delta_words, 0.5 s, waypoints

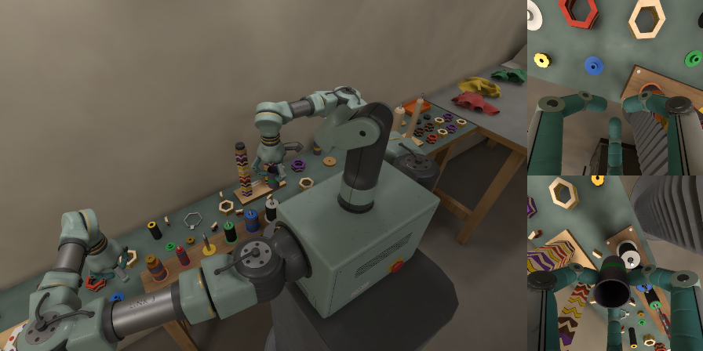R -17 720 746, 1 100 0, -49 0 -87, 37, tips 0 -30 132, 22 11 132, -22 12 132. L -485 800 438, 1 100 0, 16 0 99, 25, tips 0 20 133, 18 -10 133, -18 -10 133. Base. Camera 924, -5 69 72, 100 7 0

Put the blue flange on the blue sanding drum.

R left 108 down 2 near 87 tipaway 0 close 15t500506497i495495497m506495497 L left 53 down 35 near 20 tipaway 0 close 1t500500499i500500500m500500500 B500500500
